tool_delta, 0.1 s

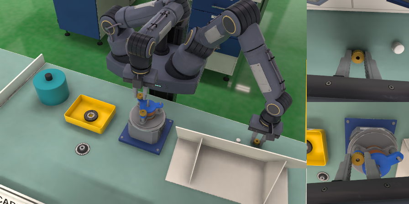R -14 740 697, 0 100 0, 97 0 -24, 23. L 449 901 620, 0 100 0, -94 0 35, 24. Base. Camera 916, 3 74 67, 100 -4 0

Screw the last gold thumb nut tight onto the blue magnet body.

R500501500500500505515 L500500500500500500477 B500500500
